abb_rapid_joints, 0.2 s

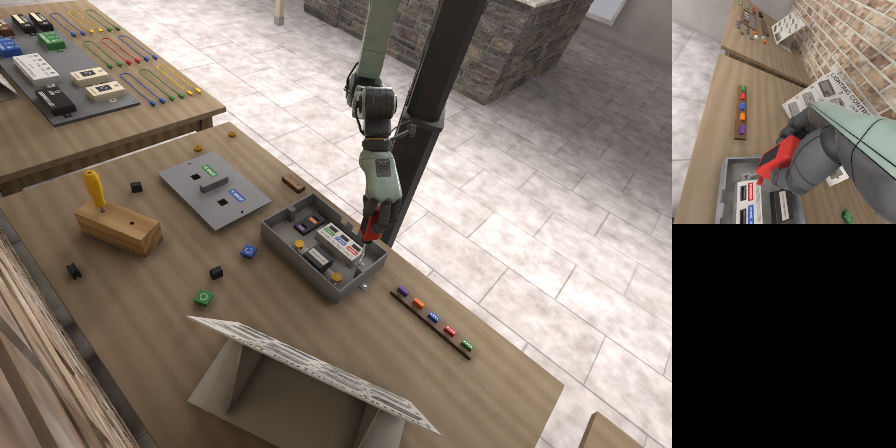R joints -101 2 117 9 -84 -14, -61 461 201, 1 0 -100, -46 89 -1, 36, tips 18 27 149, 31 81 150, 9 83 150, -14 51 67. Torso joints 831. Base. Camera -19 1152 835, 5 -70 -71, -96 -24 17
MoveAbsJ [-101.0,1.7,117.4,9.3,-83.7,-14.4], vmax, fine, tool0;
g_MoveTo 35.8;
Set_thumb [17.7,27.1,148.5];
Set_index [30.9,81.2,149.9];
Set_middle [8.8,82.9,149.9];
Set_ring [-14.3,51.4,67.1];
Set_torso [830.6];
Set_base [0.0,0.0,0.0];

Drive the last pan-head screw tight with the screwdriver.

MoveAbsJ [-101.0,1.9,117.5,9.3,-84.2,-14.3], vmax, fine, tool0;
g_MoveTo 20.6;
Set_thumb [22.6,60.1,138.4];
Set_index [29.1,66.0,145.6];
Set_middle [7.6,67.1,144.0];
Set_base [0.1,0.0,0.0];
